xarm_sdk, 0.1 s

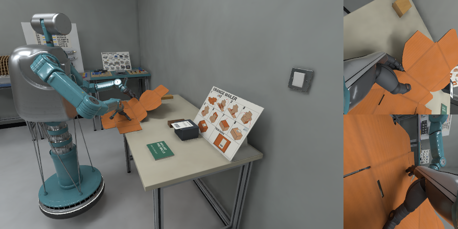R 469 -41 782, 60 17 -78, -23 97 4, 96, tips 14 -37 105, 23 132 106, 4 130 108. L 574 129 858, 17 -98 -14, -64 -22 73, 45, tips 15 -17 124, 21 -76 125, 4 -77 125. Base. Camera 309 -1383 1366, 33 86 -40, 93 -36 1
right.set_servo_cartesian([468.7, -41.1, 781.7, 177.1, 38.4, -168.5])
right.set_gripper_position(850)
right.move_thumb(14.4, -36.8, 104.9)
right.move_index(23.0, 131.6, 105.6)
right.move_middle(4.1, 130.4, 108.4)
left.set_servo_cartesian([574.3, 128.7, 858.5, 100.8, -41.6, 2.6])
left.set_gripper_position(401)
left.move_thumb(15.2, -16.5, 124.2)
left.move_index(21.1, -76.5, 125.5)
left.move_middle(4.4, -77.1, 125.2)
base.move(0.0, 0.0, 0.0)

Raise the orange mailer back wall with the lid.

right.set_servo_cartesian([467.3, -40.2, 772.7, 177.9, 38.2, -166.0])
right.move_thumb(16.6, -31.5, 108.5)
right.move_index(27.0, 126.6, 109.6)
right.move_middle(4.1, 130.0, 108.7)
left.set_servo_cartesian([571.5, 132.0, 859.5, 100.7, -41.8, 3.6])
left.set_gripper_position(379)
left.move_thumb(15.3, -16.6, 124.2)
left.move_index(21.8, -73.5, 125.3)
left.move_middle(4.7, -75.1, 124.7)
base.move(0.1, 0.0, 0.0)
